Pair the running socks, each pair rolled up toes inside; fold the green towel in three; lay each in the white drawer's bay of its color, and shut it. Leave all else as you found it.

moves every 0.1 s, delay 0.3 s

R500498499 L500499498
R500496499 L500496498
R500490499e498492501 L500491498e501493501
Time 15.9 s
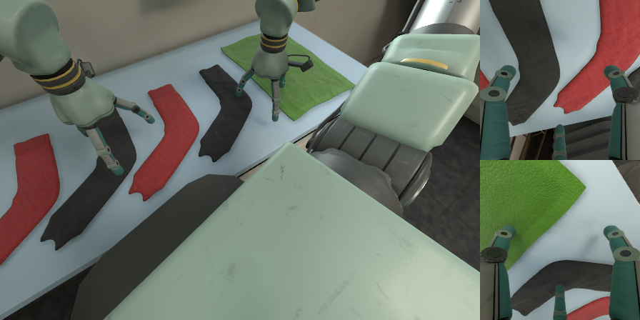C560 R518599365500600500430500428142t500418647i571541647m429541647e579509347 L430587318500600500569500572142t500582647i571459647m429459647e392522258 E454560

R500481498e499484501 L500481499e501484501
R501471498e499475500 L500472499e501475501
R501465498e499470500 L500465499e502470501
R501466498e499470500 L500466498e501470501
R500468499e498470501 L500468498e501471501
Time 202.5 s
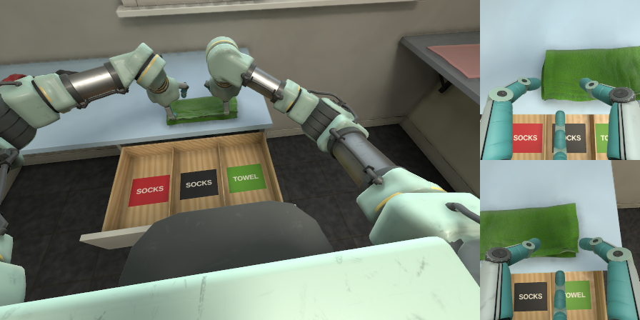C556 R486609393493585552591527468069t500458647i537521647m463521646e550579332 L441609388492585553580474554070t500543647i537479647m463479646e395555307 E492556

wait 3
L502498500
hold
hold
L501499499
hold
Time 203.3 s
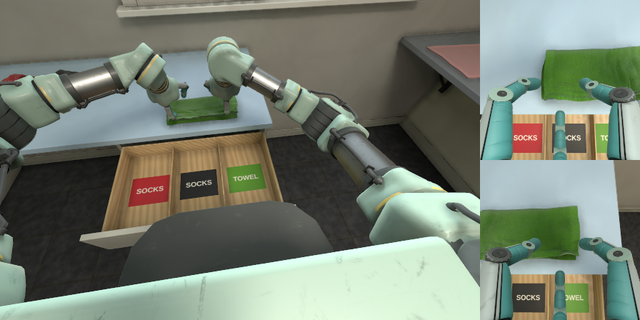C556 R486609394492585552592527470069t500458647i537521647m463521646e550579332 L441609388492585553580474554070t500543647i537479647m463479646e395555307 E492556

hold
R500504499 L500504499
R499511500 L500511500
R498521502 L499521501
R497528503500499500500 L498528502
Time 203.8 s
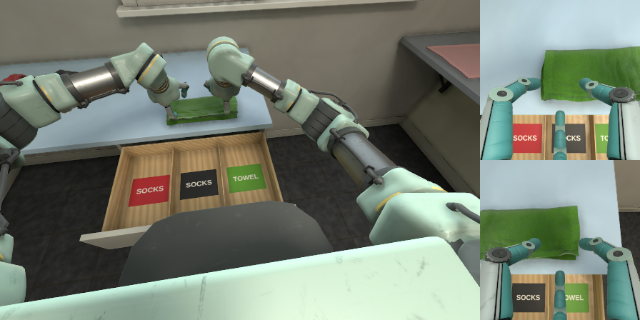C556 R486609394492585552592527470069t500458647i537521647m463521646e550579332 L441609388492585553580474554070t500543647i537479647m463479646e395555307 E492556

R497532503 L498532503500499500500
R498534503 L498533503
R499529502 L500529502
R500524502t500504500i496498500m504498500 L500524501t500496500i496502500m504502500
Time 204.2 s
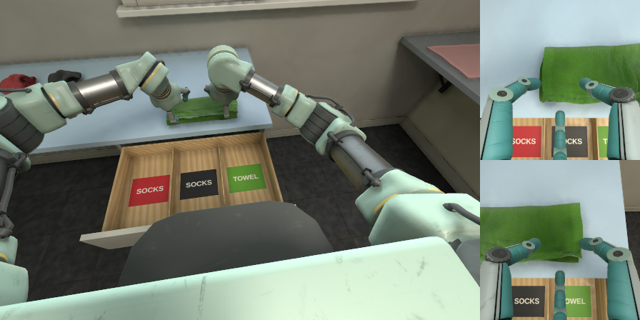C556 R485616395492585552592527470069t500458647i537521647m463521646e550581331 L440615388492585552580474554070t500543647i537479647m463479646e396558307 E492556

R500515501t500505500 L501515501t500495500
R500509501t500505500i492496500m507496500 L500509502t500491500i492504500m508504500
R500504501t500505500i496497500m504497500 L500504502t500495500i496503500m504502500
R500502502t500509500i493496500m507496500 L500502502t500492500i493504500m507504500
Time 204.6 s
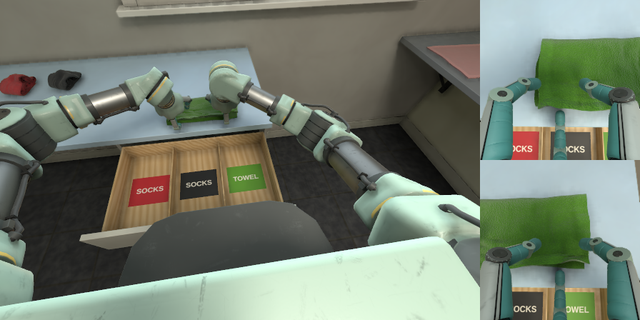C556 R484625396492585552592526471066t500459647i536521647m464521647e549585329 L440625389492585552579474555067t500541647i536479647m464480646e397564307 E492556

R500502502t500502500i498498500m502499500 L500502502m508505500
R500502502t500507498i490494497m509495497 L500501502t500491500i492504500m507504500
R500501502t500513496i483490494m517490494 L500502502t500492500i492504500m507504500
R500502502t500515495i482490493m518490493 L500501502t500494498i493504498m505503498
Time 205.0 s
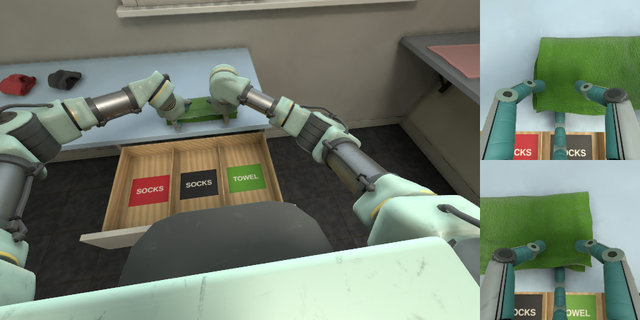C556 R484627397492585552592526471051t500467647i529517647m470517647e548586329 L440627390492585552579474555051t500533647i529483647m471483646e398566307 E492556

R501501502t500515495i482490492m518489492 L500501502t500497500i498502500m502501500
R501501502t500496503i506503504m494503504 L500501502t500491500i493505500m508504500
R501501501t500501504i502501506m498501506 L501501502t500490501i491505501m509505501
R500501501t500504504i510506506m491506506 L501502502t500489500i490506500m510505500
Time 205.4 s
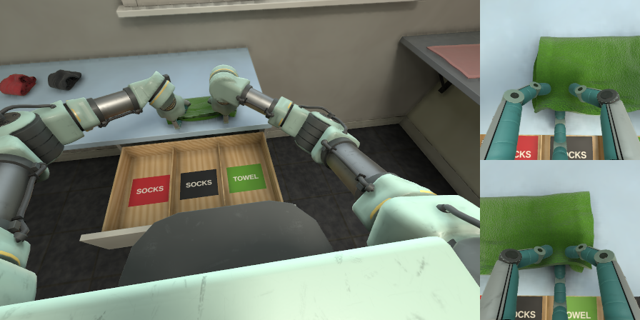C556 R484628398492585552592526471018t500480643i513508641m486508641e547586329 L440628391492585552579474555033t500524646i521488646m478488646e399566308 E492556

R500502501t500509501 L501501502t500495500i495503500m505503500
R500502502t500502499i496498499m504498499 L500501502t500496500i495503500m505503500
Rt500507496i484491493m515492494 Lt500495497i492504496m507504496
Rt500512492i475486487m523487488 Lt500487494i484509491m516509491
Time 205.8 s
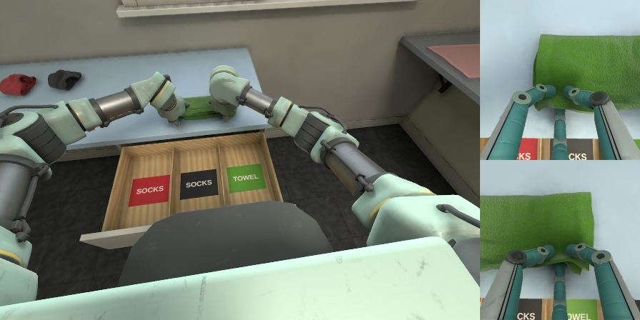C556 R484629399492585552592527471023t500483646i518510646m482510646e547586329 L440629392492585552579474555014t500514647i514493647m486492647e399567308 E492556

Ri480489489 L500500499t500483491i479511486m521512486
Rt500506497i492496496m510495495 Lt500483491i479511486m521512486
Rt500508497i491496496m512495495 Lt500483490i477512484m523513484
Rt500510495i489495494m515494493 L500498499t500483490m524513484
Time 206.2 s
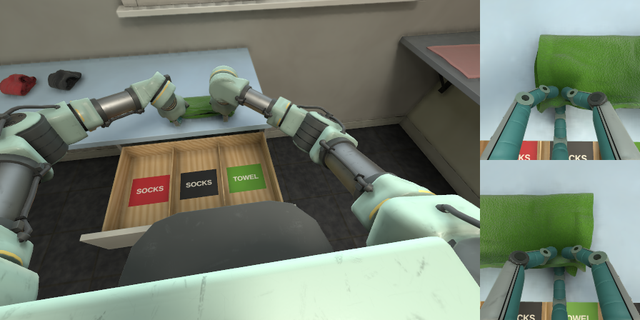C556 R484629400492585552592527471010t500486645i510505643m487506644e546586329 L440629393492585552579474555008t500511646i511495646m488494646e400567308 E492556

R501494498t500506498i494498498m509497497 L500494498
R502487498t500507497i493497497m511496496 L500487498
R502478497t500509496i490496495m513495494 L501478497
R502471496t500507497i493497497m510496496 L501471496
R502467496 L501468496
